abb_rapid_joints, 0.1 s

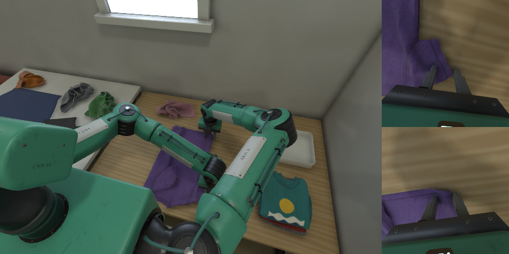R joints 89 24 -121 76 97 -60 51, 664 -162 16, 0 0 -100, 0 -100 0, 37. L joints 76 -18 -108 83 77 -74 104, 369 -242 18, 0 -1 -100, -1 -100 1, 40. Torso joints 626. Base. Camera 35 -288 871, 60 22 -77, 28 -96 -5
T_ROB_R: MoveAbsJ [89.4,23.8,-121.0,76.5,97.3,-59.8,51.2], vmax, fine, tool0;
T_ROB_R: g_MoveTo 37.2;
T_ROB_L: MoveAbsJ [75.9,-17.5,-108.3,83.0,77.2,-74.4,104.1], vmax, fine, tool0;
T_ROB_L: g_MoveTo 40.5;
Set_torso [626.0];
Set_base [0.0,0.0,0.0];

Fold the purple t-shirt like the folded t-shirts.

T_ROB_R: MoveAbsJ [89.1,23.6,-121.0,76.1,97.1,-59.6,51.1], vmax, fine, tool0;
T_ROB_L: MoveAbsJ [75.6,-17.7,-108.5,82.6,77.1,-74.2,103.9], vmax, fine, tool0;
